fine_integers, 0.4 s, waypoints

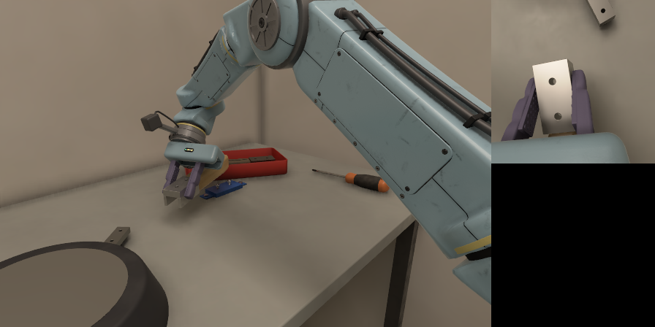R 628 -18 68, -27 61 -75, 92 40 -1, 33. Camera 140 272 293, 68 -67 -31, -70 -71 -1
62787,-1803,6840,-13595,-20743,-5121,3347

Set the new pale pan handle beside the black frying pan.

65419,7053,6156,-10160,-21920,-4034,53
